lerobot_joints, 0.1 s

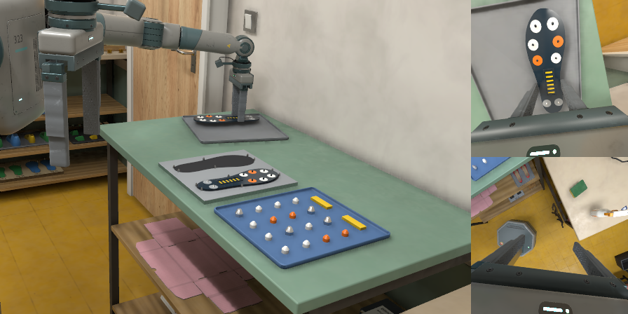R joints 4 125 3 123 -56 78 -152, 394 -454 321, 0 0 -100, 0 -100 0, 128. L joints 70 66 -72 53 -96 85 9, 585 729 32, 0 0 -100, -38 92 0, 59. Torso joints 721. Base. Camera 654 -1183 595, -3 93 -36, 100 6 7
{"right_j1.pos": 4.2, "right_j2.pos": 124.8, "right_j3.pos": 2.8, "right_j4.pos": 122.6, "right_j5.pos": -56.4, "right_j6.pos": 77.7, "right_j7.pos": -151.6, "right_grip.pos": 100, "left_j1.pos": 69.8, "left_j2.pos": 66.0, "left_j3.pos": -71.8, "left_j4.pos": 53.4, "left_j5.pos": -96.3, "left_j6.pos": 84.7, "left_j7.pos": 8.9, "left_grip.pos": 46, "t1.pos": 721.5, "forward.pos": 0.0, "left.pos": 0.0, "turn_left.pos": 0.0}

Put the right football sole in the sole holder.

{"right_j1.pos": 4.3, "right_j2.pos": 124.7, "right_j3.pos": 2.7, "right_j4.pos": 122.6, "right_j5.pos": -56.4, "right_j6.pos": 77.7, "right_j7.pos": -151.5, "right_grip.pos": 100, "left_j1.pos": 70.7, "left_j2.pos": 70.1, "left_j3.pos": -71.9, "left_j4.pos": 68.6, "left_j5.pos": -96.0, "left_j6.pos": 87.4, "left_j7.pos": 2.5, "left_grip.pos": 38, "t1.pos": 721.7, "forward.pos": 0.0, "left.pos": -0.1, "turn_left.pos": 0.0}
